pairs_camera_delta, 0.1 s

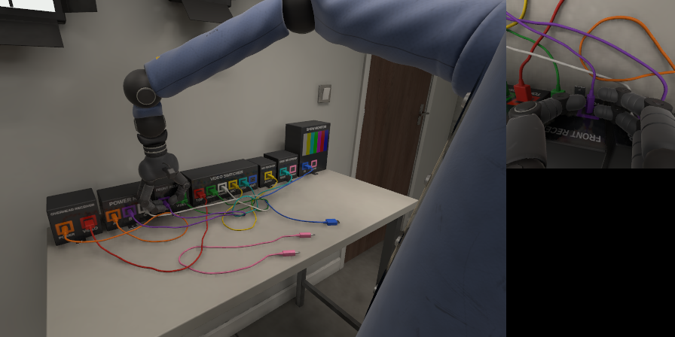R -264 115 833, 2 89 46, -78 30 -55, 15, tips 0 -19 158, 15 20 160, -15 16 159. Base. Camera 423, 0 -95 -33

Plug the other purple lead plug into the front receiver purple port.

position x=-1 y=-2 z=+0 rotation rx=-0.2 ry=+0.0 rz=+0.2 grip=+8 thumb thumb_x=+0 thumb_y=-5 thumb_z=+1 index index_x=+0 index_y=-1 index_z=+0 middle middle_x=+0 middle_y=+7 middle_z=+1 | base forward=+0 left=+0 turn_left=+0.0
